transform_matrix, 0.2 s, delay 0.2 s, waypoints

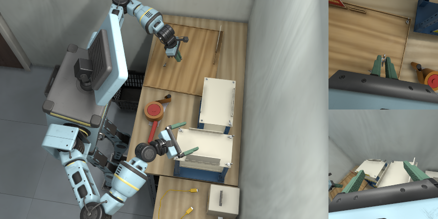R 527 -116 409, 75 61 -26, 60 -79 -14, 110. L 371 445 164, 35 -1 -94, -3 -100 0, 13. Base. Camera 580 -702 1778, -12 45 -89, 98 22 -2
right matrix: 0.294 0.598 0.745 0.527 0.050 -0.788 0.613 -0.116 0.955 -0.143 -0.261 0.409; gripper: 0.110
left matrix: 0.937 -0.034 0.349 0.371 -0.031 -0.999 -0.012 0.445 0.349 0.000 -0.937 0.164; gripper: 0.013
base: 0.000 0.000 0.000

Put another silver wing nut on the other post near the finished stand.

right matrix: 0.294 0.599 0.745 0.527 0.049 -0.788 0.614 -0.116 0.955 -0.143 -0.261 0.409
left matrix: 0.930 -0.111 0.351 0.413 -0.104 -0.994 -0.039 0.352 0.353 0.000 -0.936 0.204; gripper: 0.000
